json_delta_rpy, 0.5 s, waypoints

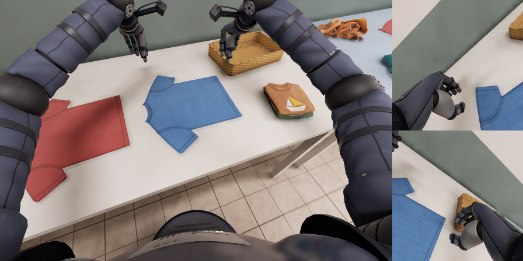R 679 -167 142, 0 0 -100, 99 14 0, 28, tips 15 26 124, 21 69 125, 4 69 125, -12 70 122, -28 72 109. L 716 141 137, -1 0 -100, -99 -15 1, 25, tips 15 -28 124, 21 -67 125, 4 -69 125, -12 -70 122, -28 -72 109. Base. Head -5 55. Camera 122 -6 463, 57 -5 -82, -9 -100 0

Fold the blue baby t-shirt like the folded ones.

{"right": {"position": {"x": 51.5, "y": 33.6, "z": -93.0}, "rotation": {"roll": -0.2, "pitch": -0.2, "yaw": 4.6}, "grip": 0.31, "thumb": {"thumb_x": -0.2, "thumb_y": -1.8, "thumb_z": 0.4}, "index": {"index_x": 0.0, "index_y": 1.6, "index_z": 0.2}, "middle": {"middle_x": 0.0, "middle_y": 0.1, "middle_z": 0.2}, "ring": {"ring_x": 0.0, "ring_y": -0.1, "ring_z": 0.0}, "little": {"little_x": 0.1, "little_y": -0.2, "little_z": 0.0}}, "left": {"position": {"x": 42.7, "y": -25.6, "z": -88.6}, "rotation": {"roll": 0.1, "pitch": -0.5, "yaw": 4.5}, "grip": 0.31, "thumb": {"thumb_x": 0.1, "thumb_y": 3.3, "thumb_z": 0.7}, "index": {"index_x": 0.0, "index_y": -2.5, "index_z": 1.0}, "middle": {"middle_x": 0.0, "middle_y": -1.1, "middle_z": 0.8}, "ring": {"ring_x": 0.0, "ring_y": -0.2, "ring_z": 0.1}, "little": {"little_x": 0.1, "little_y": -0.4, "little_z": 0.2}}, "head": {"pan": -0.1, "tilt": 0.0}}
